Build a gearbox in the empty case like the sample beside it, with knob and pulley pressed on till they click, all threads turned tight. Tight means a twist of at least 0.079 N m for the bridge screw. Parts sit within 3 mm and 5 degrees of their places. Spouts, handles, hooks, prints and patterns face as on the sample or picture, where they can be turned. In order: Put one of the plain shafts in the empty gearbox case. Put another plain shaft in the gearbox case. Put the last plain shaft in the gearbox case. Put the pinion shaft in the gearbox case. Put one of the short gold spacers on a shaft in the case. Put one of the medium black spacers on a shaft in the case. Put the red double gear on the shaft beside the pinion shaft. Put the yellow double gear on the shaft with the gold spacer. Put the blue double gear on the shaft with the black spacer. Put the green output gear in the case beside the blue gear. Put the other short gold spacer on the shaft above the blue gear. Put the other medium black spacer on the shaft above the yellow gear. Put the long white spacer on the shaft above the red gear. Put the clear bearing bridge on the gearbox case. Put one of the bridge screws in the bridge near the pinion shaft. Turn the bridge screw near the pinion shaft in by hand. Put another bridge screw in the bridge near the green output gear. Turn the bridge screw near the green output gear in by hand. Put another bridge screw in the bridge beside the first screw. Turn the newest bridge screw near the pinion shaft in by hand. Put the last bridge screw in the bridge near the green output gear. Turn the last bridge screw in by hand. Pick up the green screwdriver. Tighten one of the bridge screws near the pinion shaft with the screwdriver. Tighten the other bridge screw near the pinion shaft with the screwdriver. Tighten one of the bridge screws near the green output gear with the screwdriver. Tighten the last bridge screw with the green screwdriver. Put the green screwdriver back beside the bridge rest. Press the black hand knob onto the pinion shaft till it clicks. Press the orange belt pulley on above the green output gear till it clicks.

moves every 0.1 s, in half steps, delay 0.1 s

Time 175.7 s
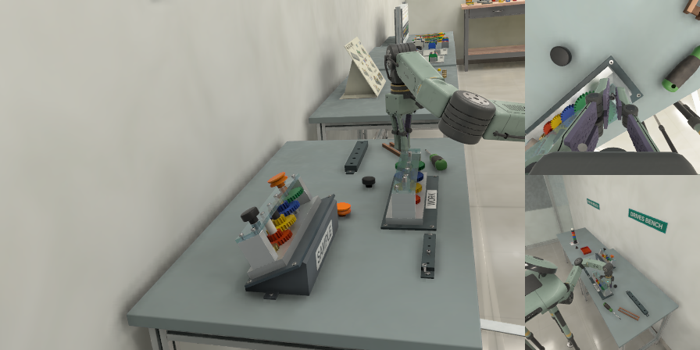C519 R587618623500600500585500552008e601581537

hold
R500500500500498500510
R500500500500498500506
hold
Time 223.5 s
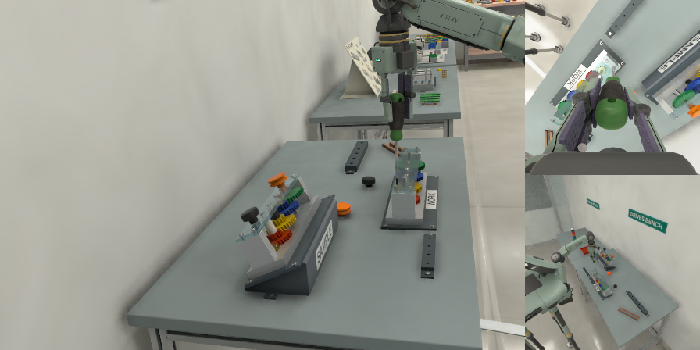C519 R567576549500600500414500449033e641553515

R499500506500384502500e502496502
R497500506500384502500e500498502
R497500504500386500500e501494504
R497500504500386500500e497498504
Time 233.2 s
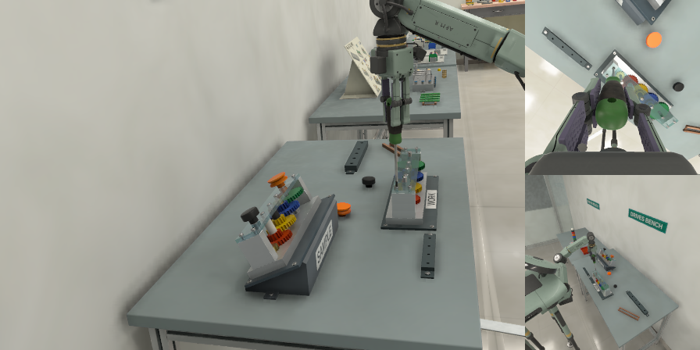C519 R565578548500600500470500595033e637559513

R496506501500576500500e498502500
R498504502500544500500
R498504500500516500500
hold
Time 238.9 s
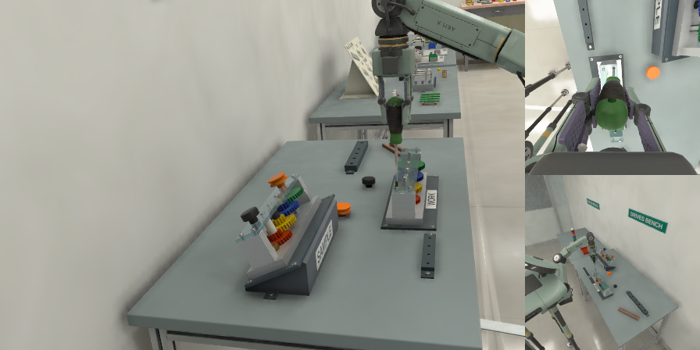C519 R566578548500600500413500549033e637559512

R494506501500614500500e496502499
R494506501500612500500e496502499
R493506503500598500500e496502501
R495506503500576500500e498502500
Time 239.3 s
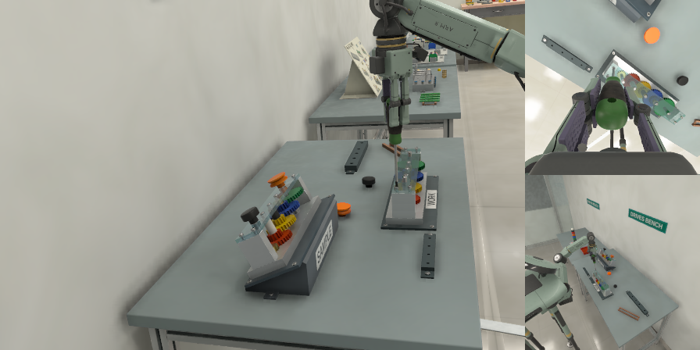C519 R565578548500600500479500598033e636559513

R498506502500544500500
hold
hold
R498506500500502500500
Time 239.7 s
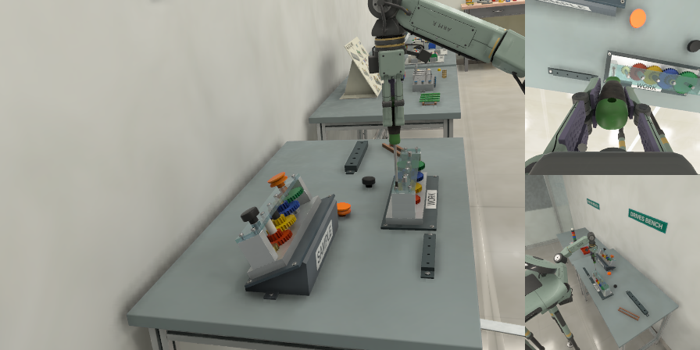C519 R564578549500600500514500599033e636559513

hold
hold
R498500498
R500494498502496500500e508490503
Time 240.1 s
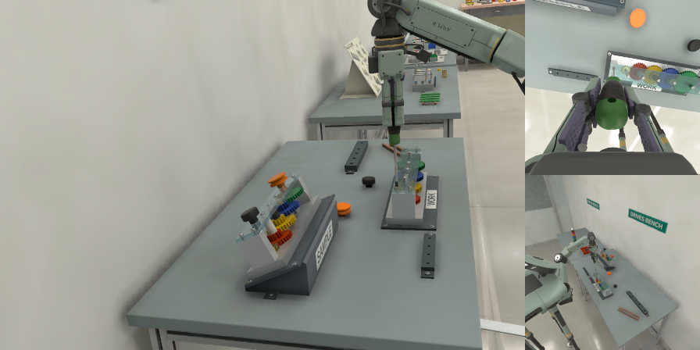C519 R564578549500600500515500599033e635559513

R500492498500472502500
R502494498500444502500
R504498499500416500500
R505500497500396500500
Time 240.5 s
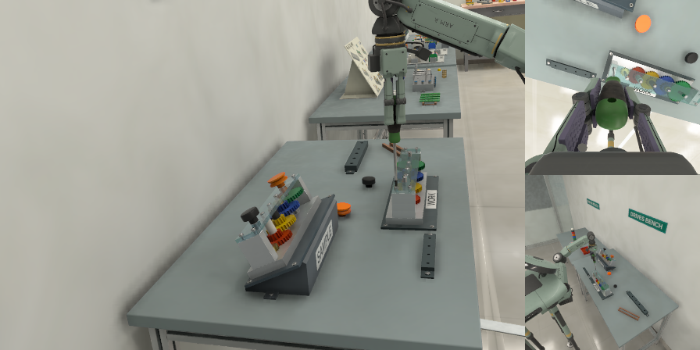C519 R564577548500600500494500600033e638556514

R507500497500386500500e516482503
R506500501500388500500e503502496
R504500501500388500500e504500499
R504500501500384500500e504500499
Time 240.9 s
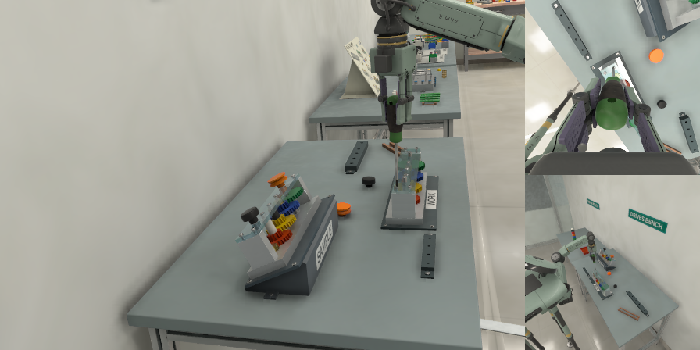C519 R565578548500600500424500565033e641553515

R506498503500384500500e501506496
R504500503500386500500e499506496
R503500505500388500500e500500498
R503498505500384500500e500500500
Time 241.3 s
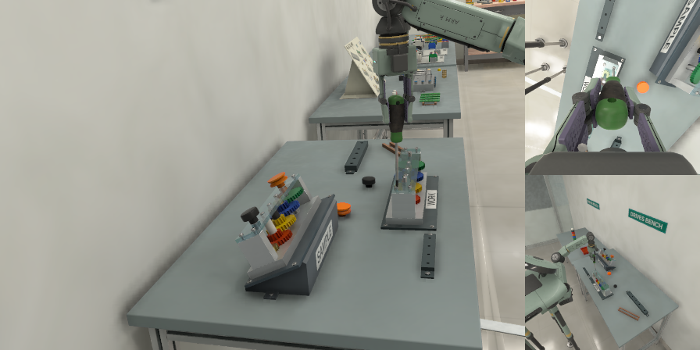C519 R566578548500600500401500485033e641554514

R501498504500386502500e502498502
R499500506500384500500e498502502
R499500506500386500500e496500501
R497500506500384500500e499494504
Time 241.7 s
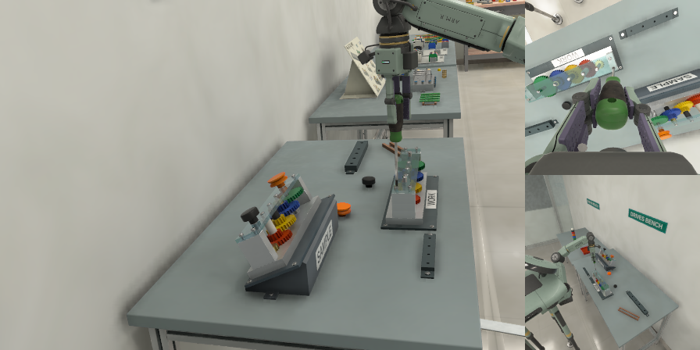C519 R566578549500600500446500416033e641554514

R497500504500384500500e497496504
R497500504500386500500e499494504
R496500501500388500500e497498504
R496498501498384500500e497496506
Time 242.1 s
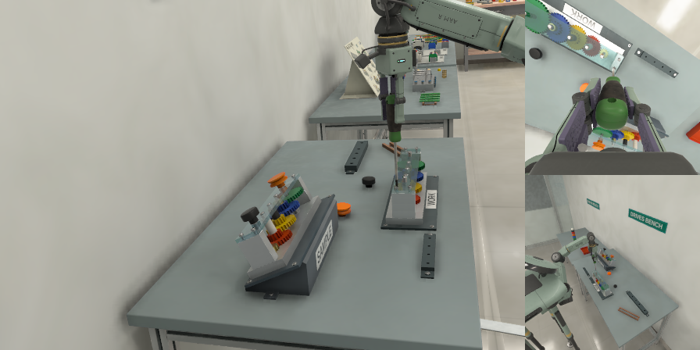C519 R566578550500600500529500404033e641553515

R494500501500386500500e497498504
R494500501500388502500e492506499
R496500499500406502500
R496500497500426500500e505490505
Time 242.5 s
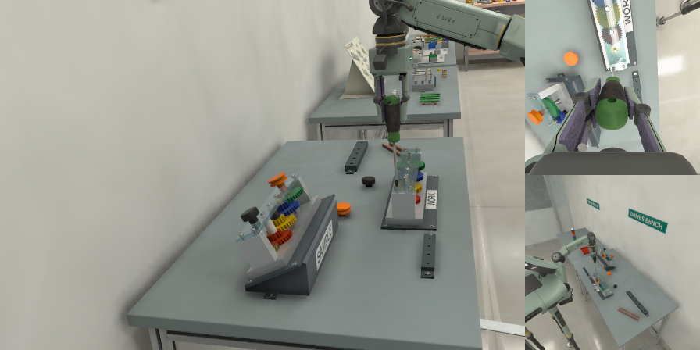C519 R565578551500600500591500458033e640553516

R498506498500458500500
R500510500500486500500
R500508502
R500506500
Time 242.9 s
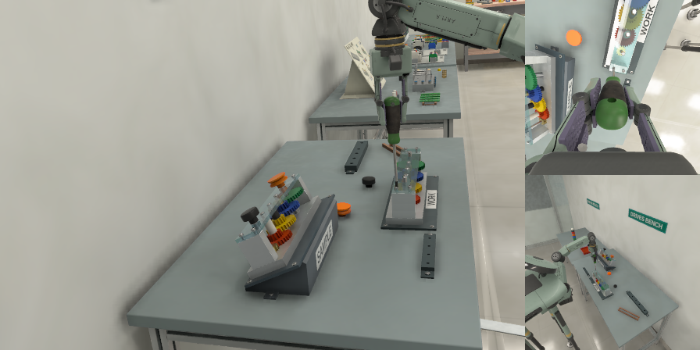C519 R564578550500600500600500493033e641551516

hold
hold
R500506502502530500500
R502506502500562500500
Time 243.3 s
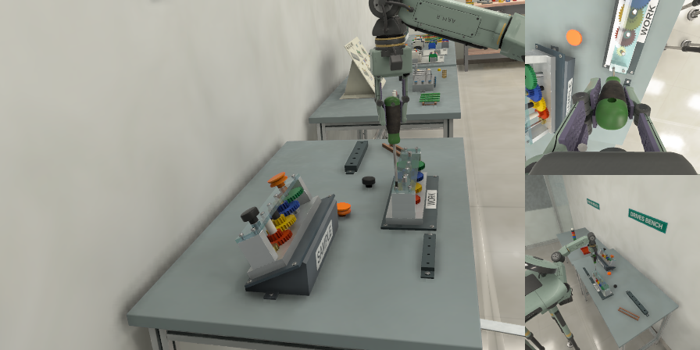C519 R565578550500600500600500490033e641551516

R504506503500588500500
R504506501502606498500
R504506499502614498500
R504506499502616498500e490526490
